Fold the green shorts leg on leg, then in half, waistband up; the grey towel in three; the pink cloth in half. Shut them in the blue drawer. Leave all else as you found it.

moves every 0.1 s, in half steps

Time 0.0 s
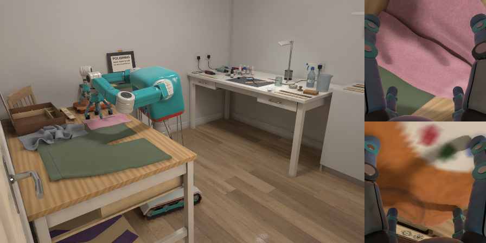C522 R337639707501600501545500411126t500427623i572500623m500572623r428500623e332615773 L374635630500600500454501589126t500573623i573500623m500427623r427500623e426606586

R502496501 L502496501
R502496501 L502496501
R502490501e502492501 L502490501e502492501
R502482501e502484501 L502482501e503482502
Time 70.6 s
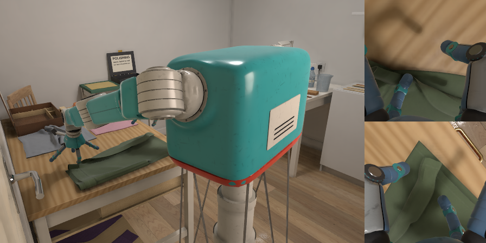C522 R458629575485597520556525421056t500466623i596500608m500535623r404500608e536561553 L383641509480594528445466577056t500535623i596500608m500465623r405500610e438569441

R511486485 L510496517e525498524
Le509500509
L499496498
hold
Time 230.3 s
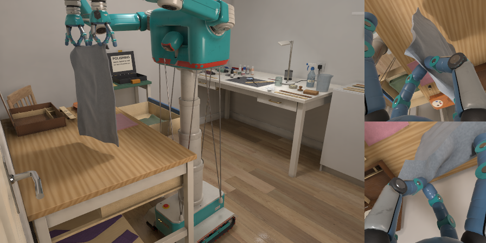C522 R381531569498600496444495417000t500494622i576500622m500504622r424500622e390508637 L420527533497600496444495417000t500508620i575500622m500494618r424500622e493484526

hold
R503496505 L502496504
hold
hold
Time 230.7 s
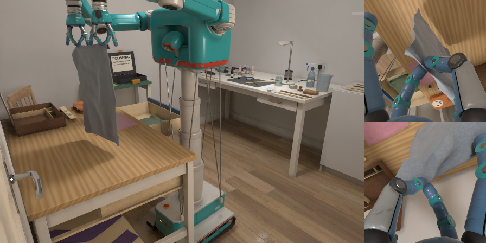C522 R382531569497600495445495417000t500494622i576500622m500504622r424500622e390508637 L421527534497600496445495417000t500508620i575500622m500494618r424500622e493484526

hold
hold
hold
hold
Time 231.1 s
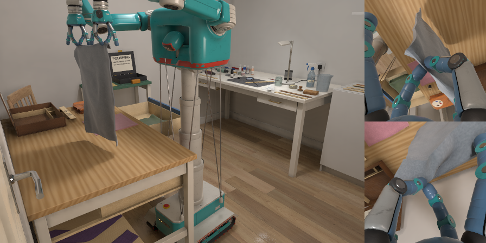C522 R382531569497600495445495417000t500494622i576500622m500504622r424500622e390508637 L421526534497600496445495417000t500508620i575500622m500494618r424500622e494484526

B500500500
hold
hold
R502496504 L502496504
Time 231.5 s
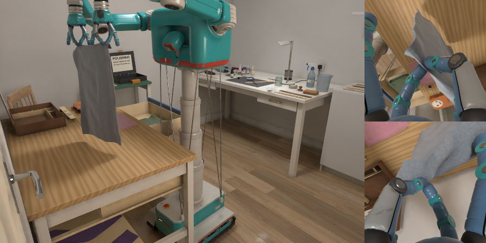C522 R383531569497600495445495417000t500494622i576500622m500504622r424500622e391508637 L422526534497600496445495416000t500508620i575500622m500494618r424500622e494484526

R497498503 L497498503
R497498503
R502496504 L502496504
hold
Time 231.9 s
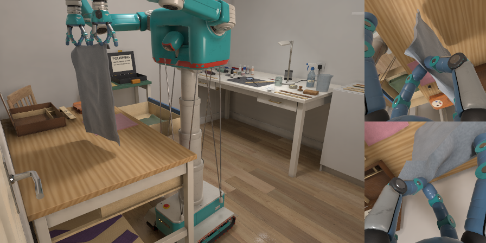C522 R382531569497600495445495417000t500494622i576500622m500504622r424500622e390509637 L421527534497600496445495417000t500508620i575500622m500494618r424500622e494484527

hold
R503498500 L503496500
hold
hold
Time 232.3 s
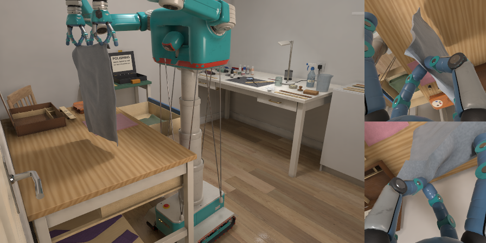C522 R382531569497600495445495417000t500494622i576500622m500504622r424500622e390509637 L421526534497600496445495417000t500508620i575500622m500494618r424500622e493484526

R504496501 L504498501
hold
R502496501
hold
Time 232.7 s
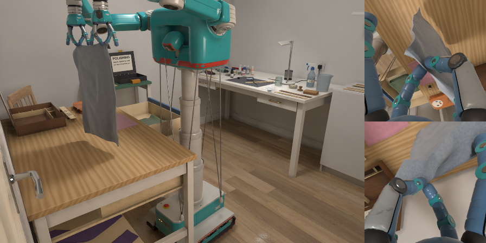C522 R382531569497600495445495417000t500494622i576500622m500504622r424500622e390509637 L421527534497600496445495417000t500508620i575500622m500494618r424500622e494484526

hold
L502496501
R503496503
hold
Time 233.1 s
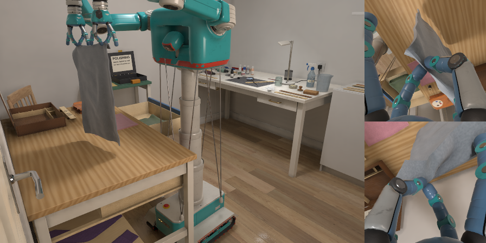C522 R382531569497600495445495417000t500494622i576500622m500504622r424500622e390509637 L421527534497600496445495417000t500508620i575500622m500494618r424500622e493484526

hold
hold
hold
hold
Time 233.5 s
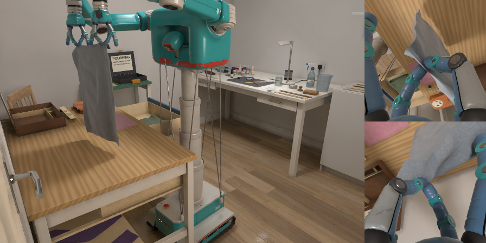C522 R382531569497600495445495417000t500494622i576500622m500504622r424500622e390509637 L421527534497600496445495417000t500508620i575500622m500494618r424500622e493484526

hold
hold
hold
hold
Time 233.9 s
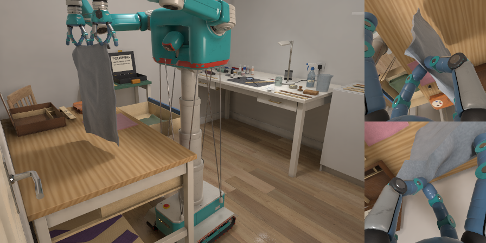C522 R382531569497600495445495417000t500494622i576500622m500504622r424500622e390509637 L421527534497600496445495417000t500508620i575500622m500494618r424500622e493484526

hold
hold
hold
R506496502 L506496502
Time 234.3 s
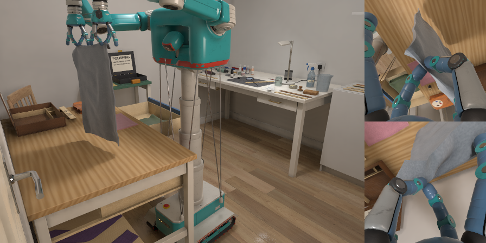C522 R382531569497600495445495417000t500494622i576500622m500504622r424500622e390509637 L421527534497600496445495417000t500508620i575500622m500494618r424500622e493484526

R509496502500502500500e498496506 L509496502500502500500
R516496503e496494507 L516498500
R522496505500504500500e495494509 L521498499500504500500
R529498506500504500500e495494506 L527496499500506500500
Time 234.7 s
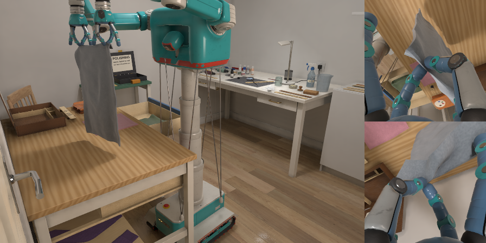C522 R385531570497600495443495418000t500494622i576500622m500504622r424500622e390507638 L424527534497600496444495418000t500508620i575500622m500494618r424500622e496484524

R535496505500506500500e494490511 L531496500500508500500
R540496508499508502500e494486508 L538496501500508500500
R545496509499508502500e494484511 L543496502499508502500
R549498510500508500500e495482509 L547498500499510502500
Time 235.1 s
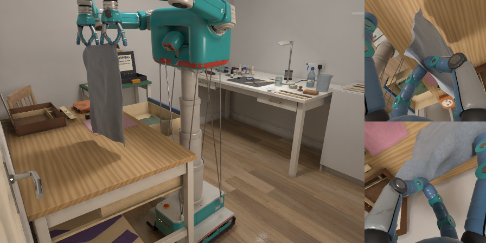C522 R393531571496600495439494421000t500494622i576500621m500504622r424500622e388505640 L431526533496600495439494421000t500508620i575500622m500494618r424500622e502484518

R551498511500508500500e496482507 L548498501500510500500
R555498512500510500500e498476506 L551496504502510501500
R557500516500510500500e497470510 L552496507502512501500
R560496519500510500500e497464513 L554496511500514500500
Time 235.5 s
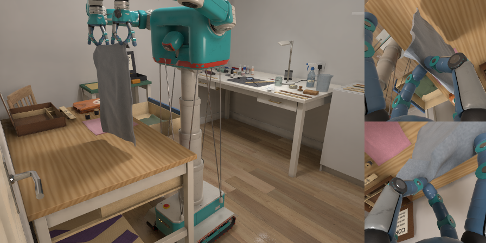C522 R406531573495600495433493426000t500494622i576500621m500504622r424500622e388500642 L443526534495600496432494427000t500508620i575500622m500494618r424500622e512483512

R559498523500512500500e501458508 L553498515500514500500
R558498524500512500500e502454510 L550498521500512500500
R557498529500512500500e501464511 L549496525500510500500
R556498533500510500500e502482504 L548496530500506500500
